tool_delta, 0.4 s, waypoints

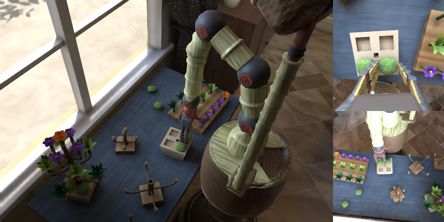R 142 1282 958, 0 100 0, 42 0 91, 60. Base. Camera 1390, 2 75 66, 100 -3 0

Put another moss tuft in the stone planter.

R512509458500500500514 B500500500
